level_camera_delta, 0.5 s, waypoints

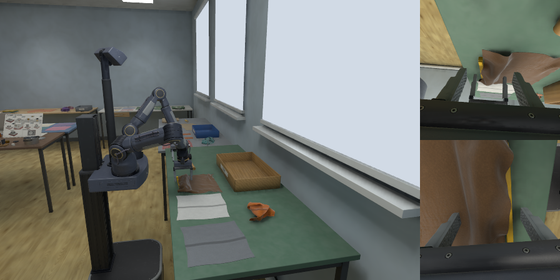R -173 652 1529, 0 100 0, -98 0 -19, 92. L -221 589 1730, 13 73 -67, 98 0 19, 70. Base. Camera 688, 0 25 97, 100 0 0

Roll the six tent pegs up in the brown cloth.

R501513499501500501497 L500500500 B500500500
